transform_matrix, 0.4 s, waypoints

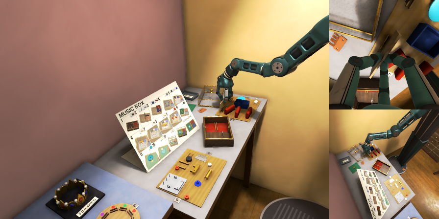R 608 -108 70, 0 0 -100, -99 -17 0, 0, tips 0 -12 153, 6 3 152, -6 3 151. Base. Camera -16 1024 734, 63 -61 -48, -73 -67 -10
matrix: 0.170 -0.985 -0.001 0.608 -0.985 -0.170 0.004 -0.108 -0.004 0.000 -1.000 0.070; gripper: 0.000; thumb: 0.000 -0.012 0.153; index: 0.006 0.003 0.152; middle: -0.006 0.003 0.151
base: 0.000 0.000 0.000

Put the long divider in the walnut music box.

matrix: 0.162 -0.987 0.000 0.608 -0.987 -0.162 -0.004 -0.108 0.004 0.000 -1.000 0.087; gripper: 0.016; thumb: 0.000 0.011 0.139; index: -0.015 -0.012 0.134; middle: 0.016 -0.010 0.134
